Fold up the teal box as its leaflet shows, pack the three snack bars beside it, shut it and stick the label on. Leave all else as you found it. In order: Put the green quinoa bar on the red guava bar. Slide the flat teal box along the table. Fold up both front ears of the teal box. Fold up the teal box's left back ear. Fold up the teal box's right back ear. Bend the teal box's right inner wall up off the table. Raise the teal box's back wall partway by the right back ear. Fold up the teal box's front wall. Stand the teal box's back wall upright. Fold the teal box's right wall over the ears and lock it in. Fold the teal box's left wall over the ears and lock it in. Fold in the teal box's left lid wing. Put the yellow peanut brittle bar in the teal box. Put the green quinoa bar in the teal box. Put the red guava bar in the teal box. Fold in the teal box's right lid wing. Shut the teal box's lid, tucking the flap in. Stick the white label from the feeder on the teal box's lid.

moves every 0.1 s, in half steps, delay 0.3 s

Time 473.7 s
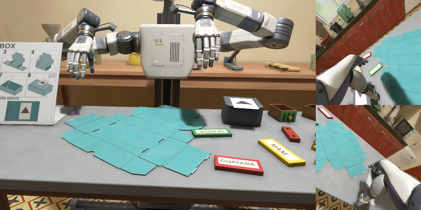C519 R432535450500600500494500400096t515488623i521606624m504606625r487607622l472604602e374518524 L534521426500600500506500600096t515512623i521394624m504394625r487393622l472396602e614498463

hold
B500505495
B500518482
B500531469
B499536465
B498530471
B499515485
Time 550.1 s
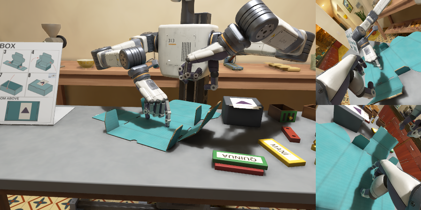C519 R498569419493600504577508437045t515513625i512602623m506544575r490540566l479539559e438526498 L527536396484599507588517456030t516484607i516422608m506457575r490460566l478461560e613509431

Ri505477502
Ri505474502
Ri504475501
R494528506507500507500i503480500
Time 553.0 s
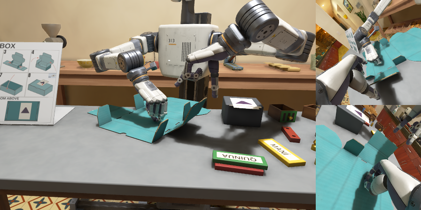C519 R499571420499600501578502437000t517541619i517554620m506544568r490540560l479540555e435529501 L527536396484598507588517456069t516511623i515398625m506457575r490460566l478461560e613509431

R493492504t498485504i498514504m500501498r499501498
R476486519500498500500t498483504i498517504l500501499
R461484532499496499500t499489503i498512503m500500511r500499509l501498508
R468488528t499485502i499515502m500499511
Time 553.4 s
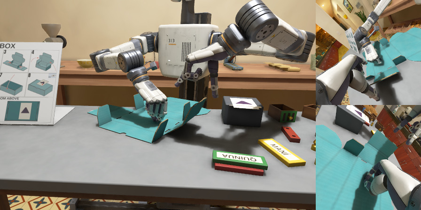C519 R499571420498600502578502437000t517540620i518554620m506544564r490541557l479541552e435529501 L527537396484598507588517456070t515513623i515398625m506457575r490460566l478461560e613509431

R486494512
Rr500500502l500500502
Ri500502500r500500501
hold
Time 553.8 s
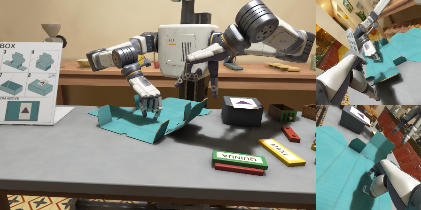C519 R493568425499600501579502439021t515522624i515573625m506543571r490540563l479539557e429528506 L527537396484598507588517456070t515513623i515398625m506457575r490460566l478461560e613509431

R499500501
hold
R499500501 L500498503
L502498504
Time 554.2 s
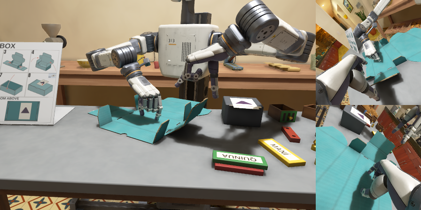C519 R493568425499600501579502439033t515514625i515580626m506543574r490540566l479539559e429528506 L527537396484598507588517456070t515513623i515398625m506457575r490460566l478461560e614509431

hold
hold
hold
hold
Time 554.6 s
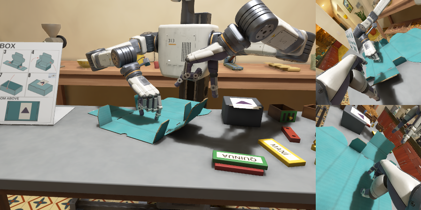C519 R493568425499600501579502439033t515514625i515580626m506543574r490540566l479539559e429528506 L527536397484598507588517456070t515513623i515398625m506457575r490460566l478461560e614509431

hold
L501498501
L502496504
hold
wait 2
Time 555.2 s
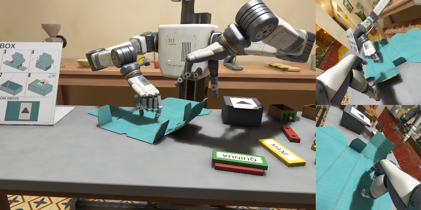C519 R493568425499600501579502439033t515514625i515580626m506543574r490540566l479539559e429528506 L527536397484598507588517456070t515513623i515398625m506457575r490460566l478461560e614509431

hold
Rt501496500i500505500
Rt501487501i500514501
Rt500479500i500521499
Rt500479498i500519497
hold
